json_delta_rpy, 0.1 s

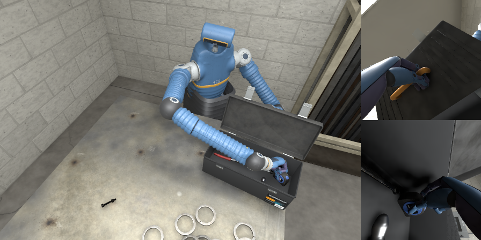R 924 -85 64, 45 34 -82, -22 94 27, 18, tips 18 20 146, 14 68 143, 7 38 67, -9 36 57. L 681 -95 225, 57 -81 -11, -7 9 -99, 0, tips 15 -43 143, 24 -49 141, 6 -40 138, -10 -46 137. Camera 1226 -786 1086, -63 28 -72, 41 91 -1

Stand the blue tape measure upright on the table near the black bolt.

{"right": {"grip": 0.04}}
